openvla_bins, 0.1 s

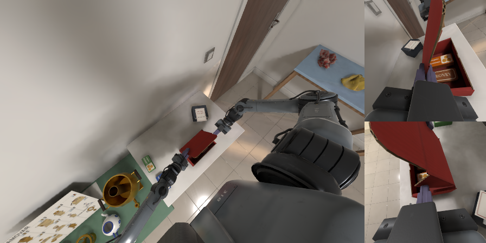R 219 100 855, -54 69 48, -65 -70 28, 0. L 39 192 798, 54 -55 63, 51 82 28, 8. Base. Head -43 68. Camera 964, 0 -38 -93

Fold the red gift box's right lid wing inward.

130 131 132 128 128 128 0 130 132 130 138 120 131 0 128 128 128 128 128
